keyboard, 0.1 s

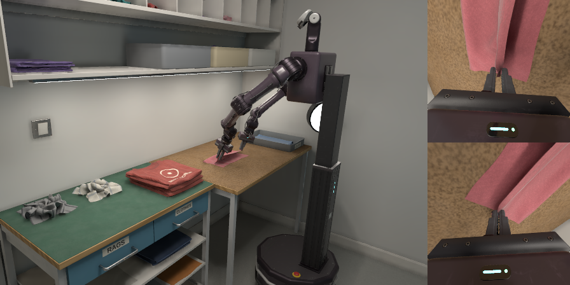R 222 666 2188, -30 93 22, -95 -26 -18, 2. L 57 666 1966, -30 93 22, 74 38 -55, 11. Base. Camera 1517, 1 28 96, 100 -3 0

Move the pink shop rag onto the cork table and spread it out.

R> d1 x1 L> f1 x4
